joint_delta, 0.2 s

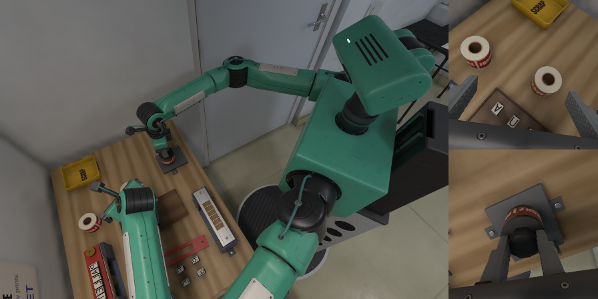R joints 87 -7 -87 65 -94 91 -154, 603 164 86, 0 0 -100, 72 -70 0, 32. L joints 67 81 -65 124 -122 64 50, 579 413 155, 67 1 -74, 2 -100 1, 110. Torso joints 553. Base. Camera 171 471 823, 25 -49 -83, -88 -48 1

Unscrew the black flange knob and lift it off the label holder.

R499501502498502499498511 B500500500
